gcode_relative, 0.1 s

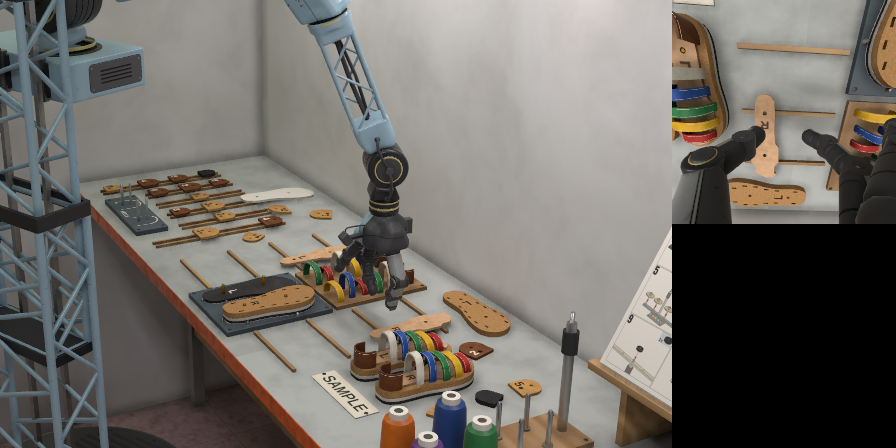R 314 -627 86, 1 1 -100, 41 91 1, 49, tips 0 -37 176, 30 124 157, 0 35 178, -30 116 165. Base. Camera -1354 -1748 1020, 75 56 -36, 60 -80 1

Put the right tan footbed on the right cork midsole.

G91 G1 X7.4 Y-15.1 Z-7.6 A0.4 B0.1 C0.0 S48.9
M100 (ring) 0.0 1.0 -0.4
